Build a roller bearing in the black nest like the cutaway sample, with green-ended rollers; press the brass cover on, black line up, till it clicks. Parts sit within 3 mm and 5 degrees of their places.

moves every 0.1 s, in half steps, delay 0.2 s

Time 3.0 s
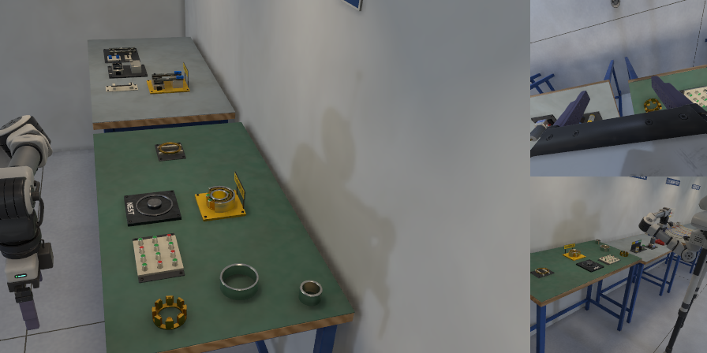C531 R402680419500600500468500595110e372641501

hold
B503499500
B510495500
B521490500
B533485500
B543481500
B550477499
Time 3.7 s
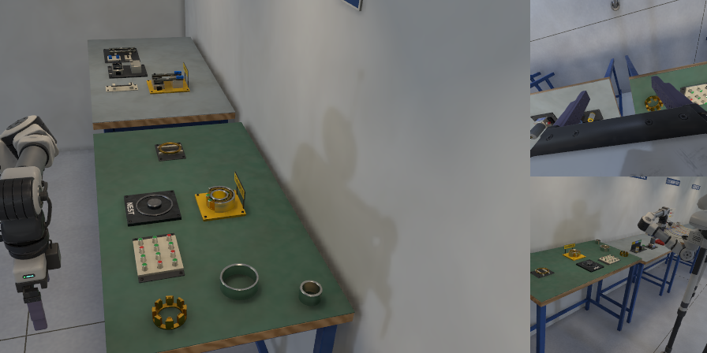C531 R410680418500600500468500595110e380641501

B556474499
B561471499
B563471500
B563471500
B561472500
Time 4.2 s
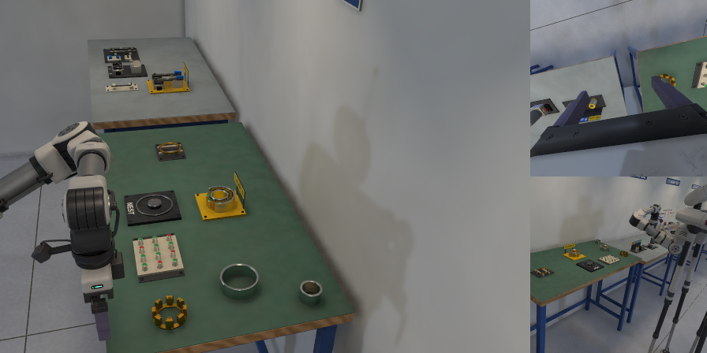C531 R442680414500600500469500595110e412641497

B558473500
B552476500
B544480499
B535484499
B525488500
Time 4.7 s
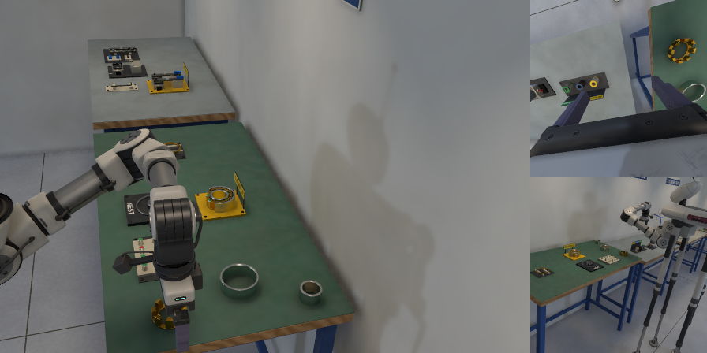C531 R474680411499600500469499595110e443641493

B514493500
hold
hold
hold
hold
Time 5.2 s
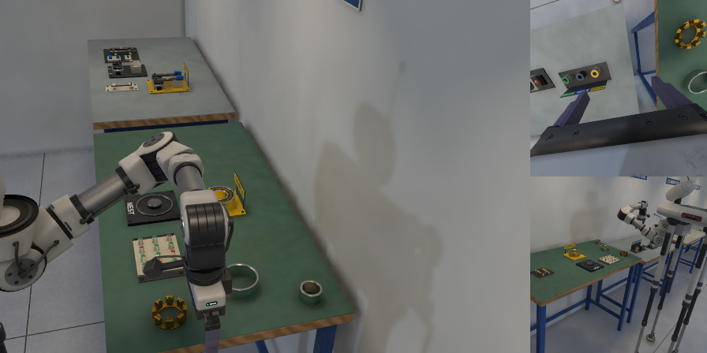C531 R481680409500600500469500595110e450641492

hold
hold
hold
R515510520500494500468
R531524543500486500500
R548536569500480500500
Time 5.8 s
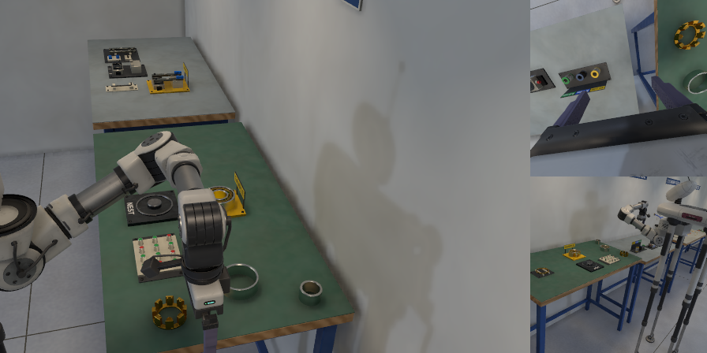C531 R481680410500600500469500595110e450641493

R557540580500476500500
R563544584500474500500
R564544586500472500500
R562544587502474499500
R562544587501474497500
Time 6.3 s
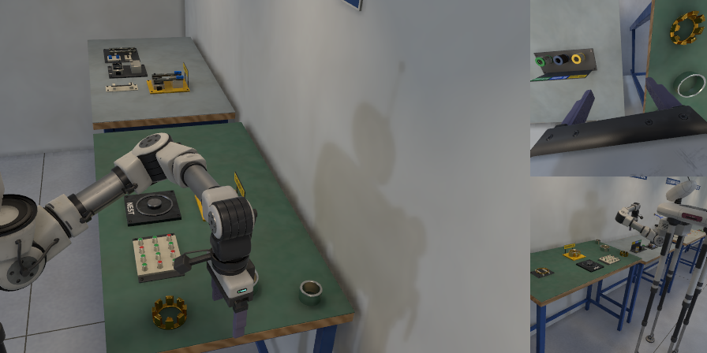C531 R494690428499600500451500587078e445648502

R562544585501474497500
R562544585500472500500
R562544587500474500500
R562546587502474499500
R562546585501474497500
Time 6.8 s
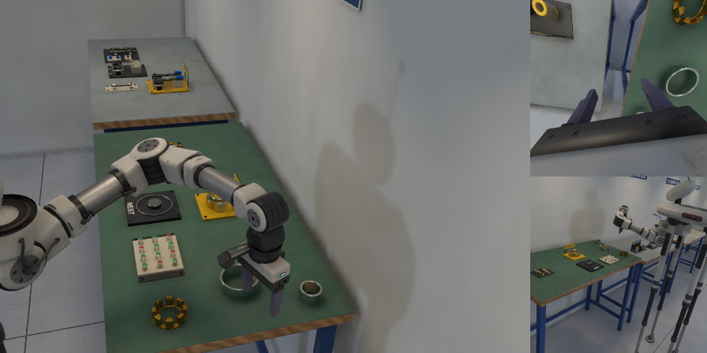C531 R510701450499600500431500573078e442655507

R562544585501474497500
R562544585502474499500
R563544584500474500500
R563546582500472500500
R560546581501474497500
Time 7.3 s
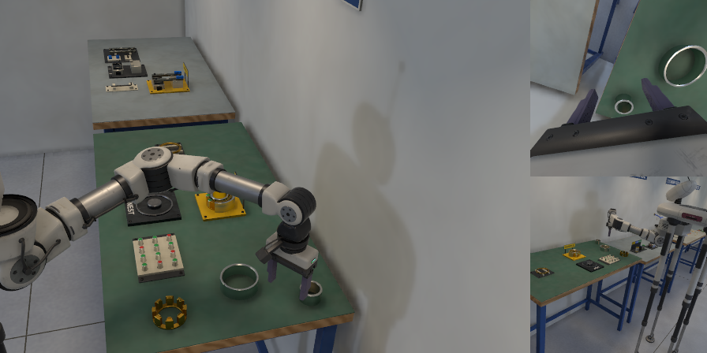C531 R526713472499600500416499555078e445661507

R549544566501478497500
R535538548501484497500
R520524522502490499500
R508512508
R502504499
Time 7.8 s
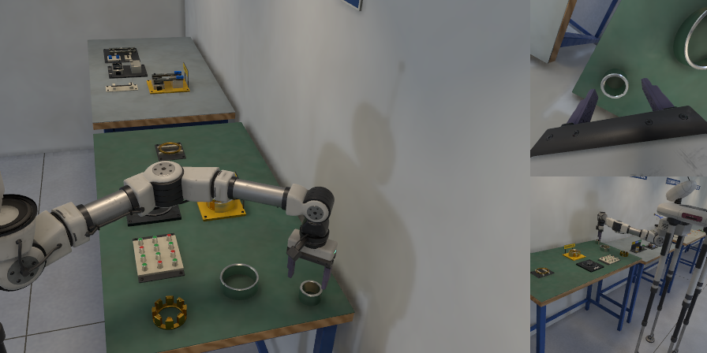C531 R539724489500600500407500538078e450667502

hold
hold
hold
hold
R507510495
R512522493
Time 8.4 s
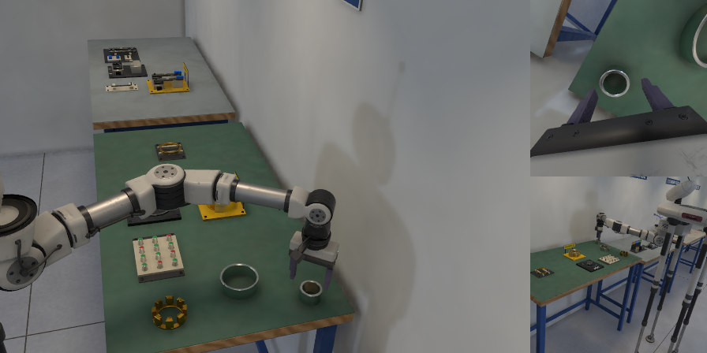C531 R539725489500600500407500537078e450667502

R510534494
R504538498
R500530500
R500518500
hold
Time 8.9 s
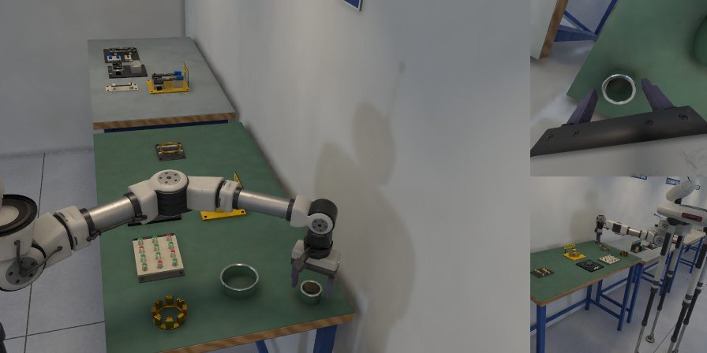C531 R541732488500600500407500537078e452671501

hold
R500500500500500500469
R500502500
hold
hold
hold
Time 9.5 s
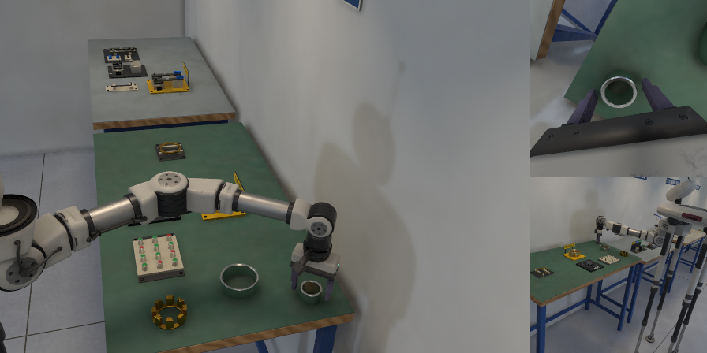C531 R541733488500600500407500537064e452672501

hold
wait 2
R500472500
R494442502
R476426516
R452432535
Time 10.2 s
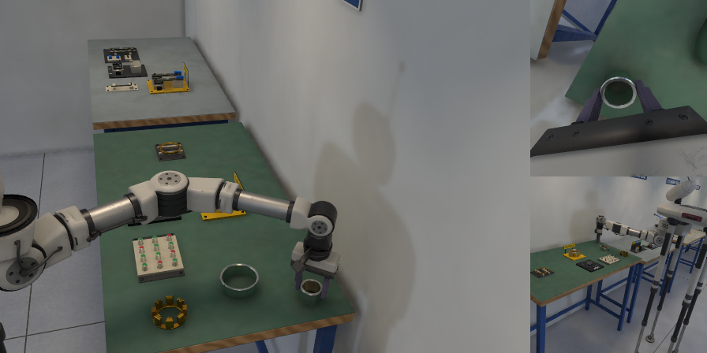C531 R541728488500600500407500537058e451669501

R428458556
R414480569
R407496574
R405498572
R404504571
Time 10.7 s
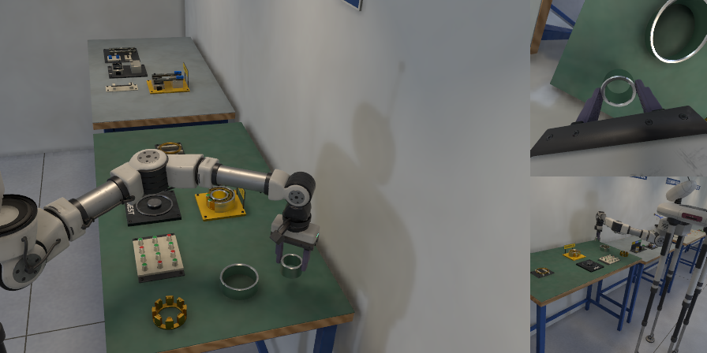C531 R523719502501600501407500537047e434663516

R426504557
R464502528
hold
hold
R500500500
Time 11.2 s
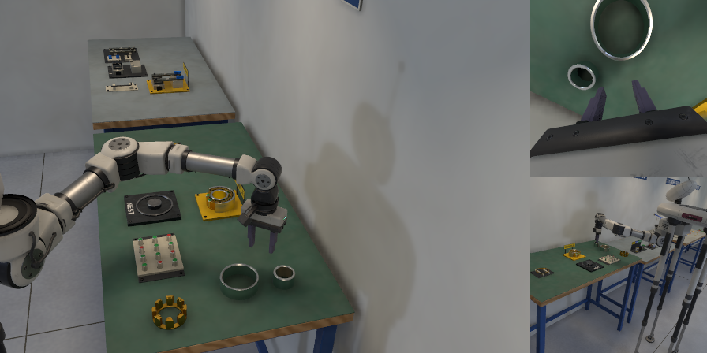C531 R508719513500600500407500537047e419663524

R500500500500500500531
R513504490
R531510476
R549518462
R561522453
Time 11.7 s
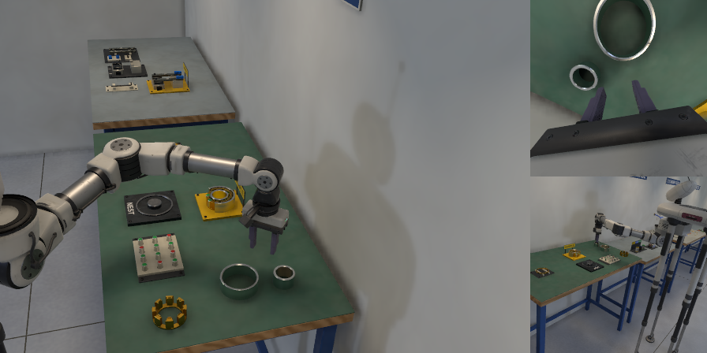C531 R511720510500600500407500537047e422664523

R559522454
R547518463500500500500
R526512480
R510508492
R502504499
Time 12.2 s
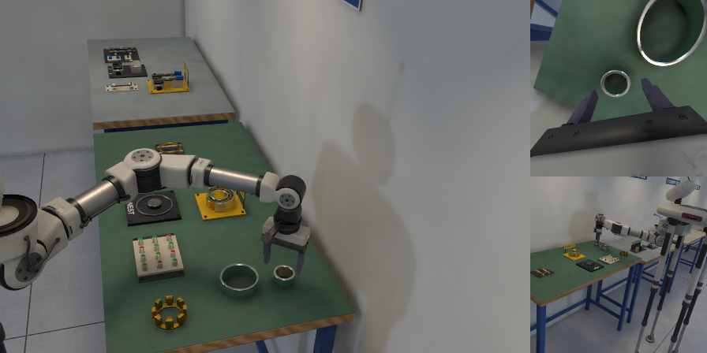C531 R524725501500600500407500537078e435666516

hold
hold
hold
hold
R499526503
R500548504
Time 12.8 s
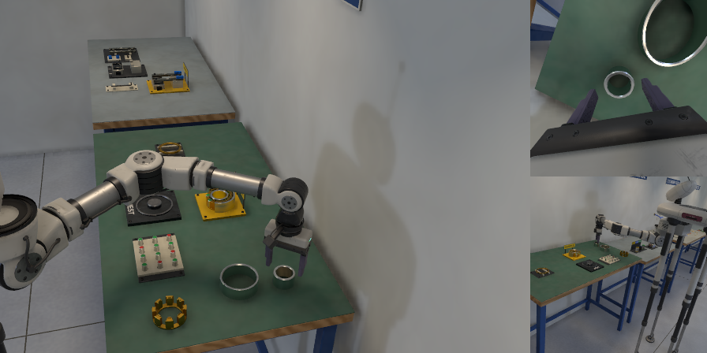C531 R524725501500600500407500537078e435667516

R502546504
R501524502500500500469
R500508500
hold
hold
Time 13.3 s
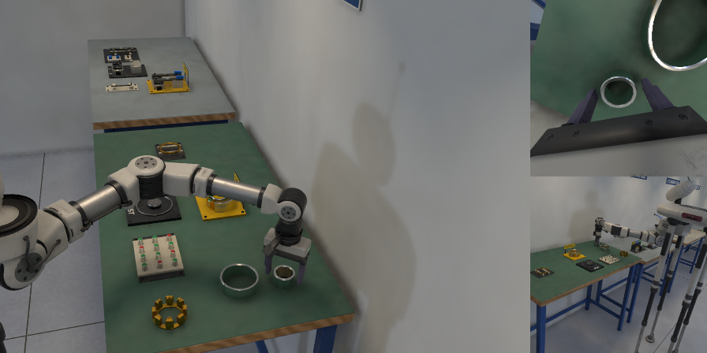C531 R524733501500600500407500537078e435670516

hold
R500500500
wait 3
R500474500
R497448503
R482428514
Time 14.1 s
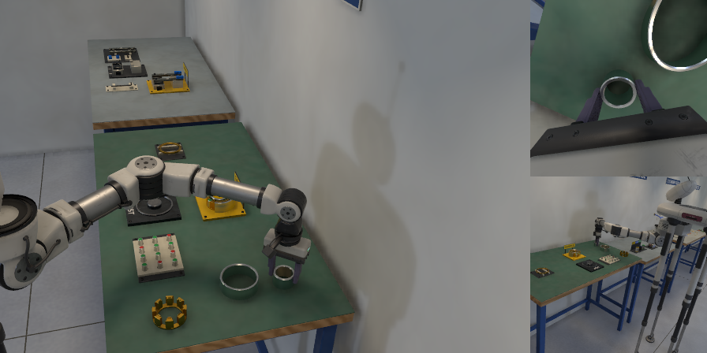C531 R524732501500600500407500537058e435670516

R460432530
R436454549
R419478560
R410496566
R411498568
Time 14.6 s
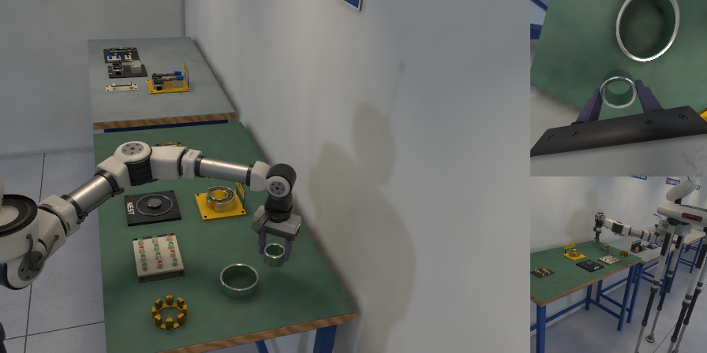C531 R512719510500600500407500537058e423663523

R411498568
R411498568
R411498568
R411498568
R410498566
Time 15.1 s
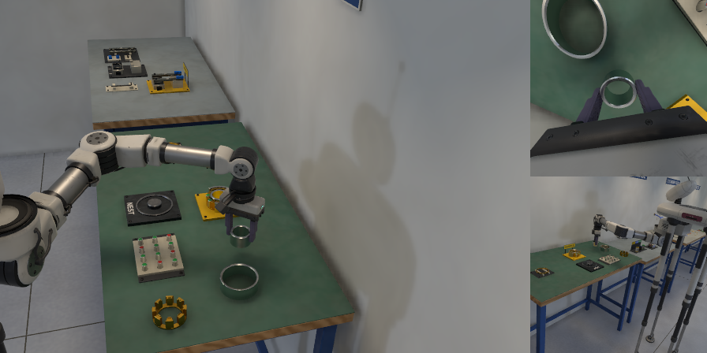C531 R489719528500600500407500537058e399663530

R411500568
R411500568
R411498568
R410498566
R411498568
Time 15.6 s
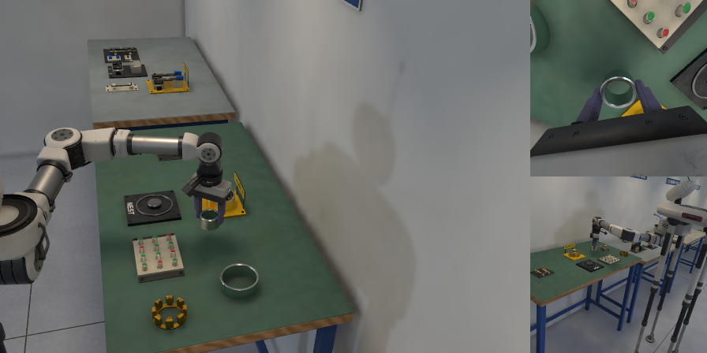C531 R466719545500600500407500537058e377663532

R411498568
R411498568
R412498565
R412498565e447512487
R411500568e451510486
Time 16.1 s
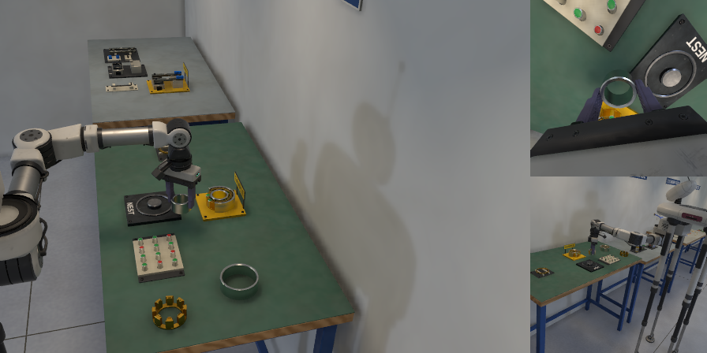C531 R444720562500600500407500537058e360664529

R414504564
R432516550
R456524534
R479522517
R492512506
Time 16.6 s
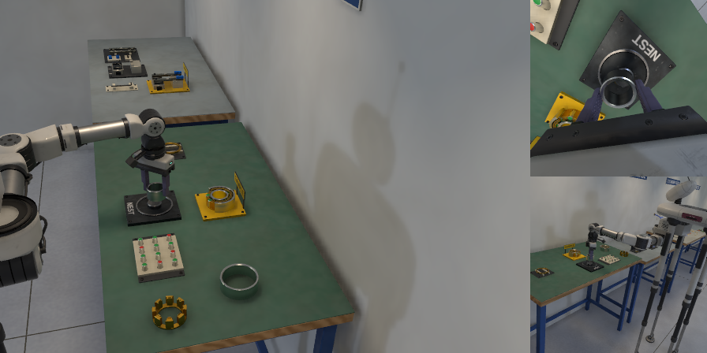C531 R425723576500600500407500537058e350667526

hold
hold
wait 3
R503502497
R504506494
R504520494
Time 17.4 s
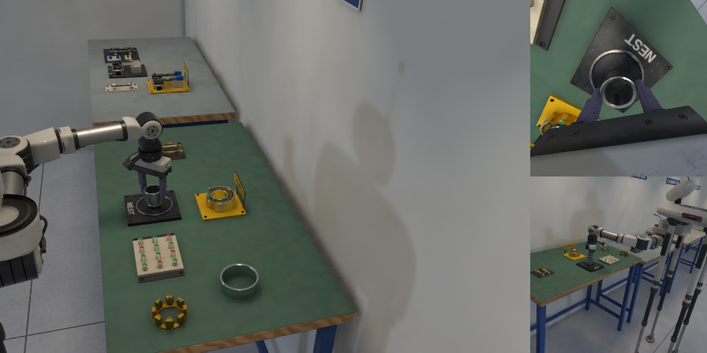C531 R424724577500600500407500537058e349668526

R501528497
R499526498
R499516498500500500515
R500508500
R500502500
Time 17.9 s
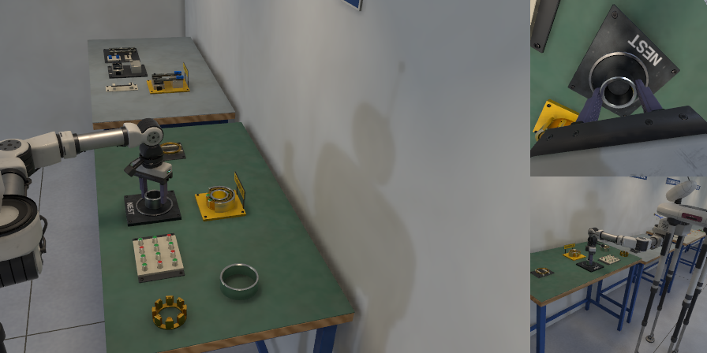C531 R425730576500600500407500537058e349670526

hold
hold
hold
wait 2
R500476500
R501454497500500500528
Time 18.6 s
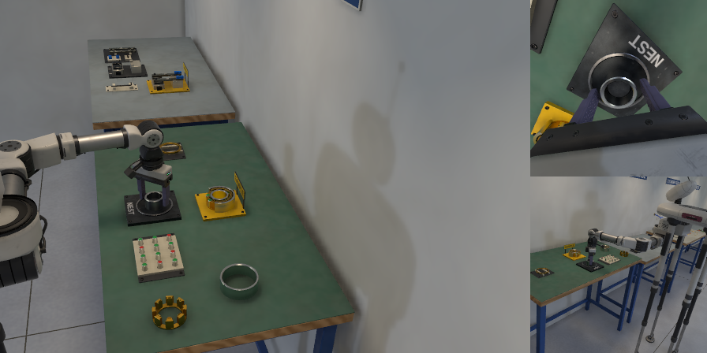C531 R425731576500600500407500537073e349670526

R506454478500502500500
R511472454500504500500
R521486426500506500500
R526494407500506500500
R530498394498506501500
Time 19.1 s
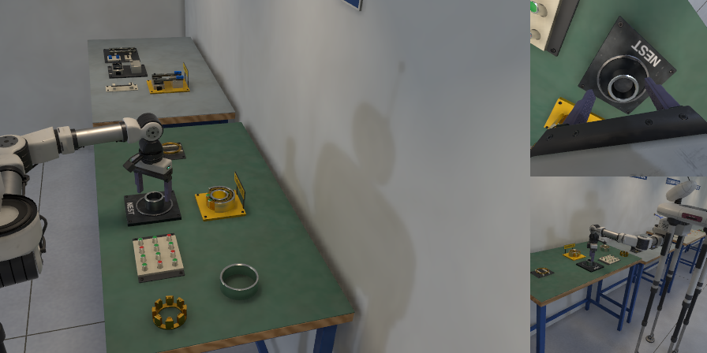C531 R426722570500600501408500539101e347666525

R529500393497506499500
R531500392497508499500
R529500393500508500500
R531500392500506500500
R531500394498506501500e519502509
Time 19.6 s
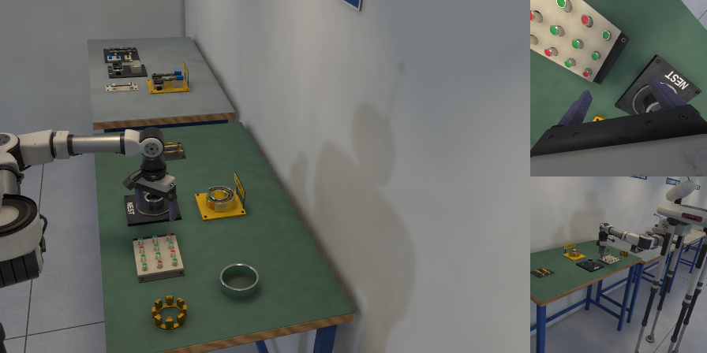C531 R434722543500600500410500544101e346664524

R531500394497508499500
R530500394498508501500
R529500393500506500500
R529500393500506500500
R529500393497508499500
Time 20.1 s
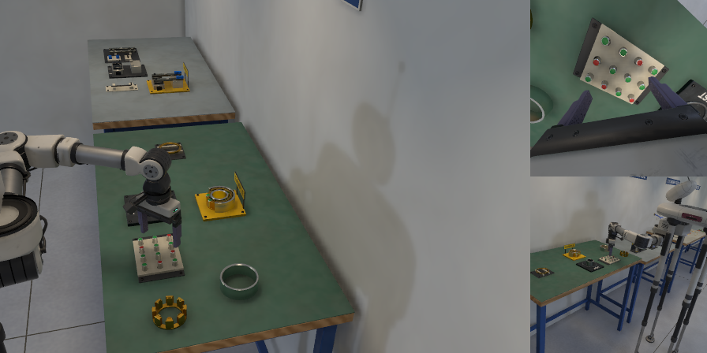C531 R441722515500600500413499549101e353663527

R530500394497508499500
R529500393498506501500
R529500393500506500500
R531502392500508500500
R528506397497508499500
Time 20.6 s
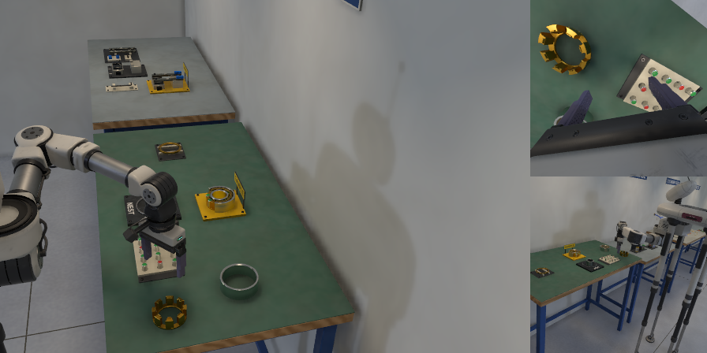C531 R448722488500600500416499554101e372660531

R524514416497506499500
R517520441
R508518468500502500500
R502512490
R500504500
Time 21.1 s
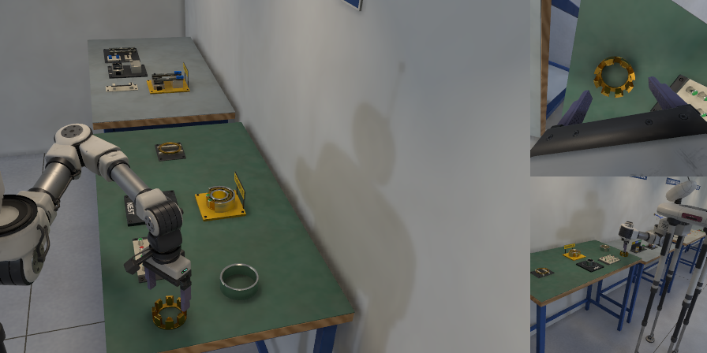C531 R454725467500600500419500558101e392660531

hold
hold
hold
hold
R499524503
R500544504
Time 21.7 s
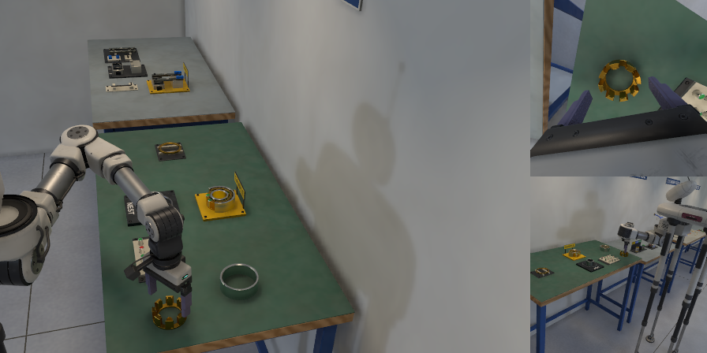C531 R454726466500600500419500559101e392660531

R501542502
R501522502500498500474
R500510500
hold
hold
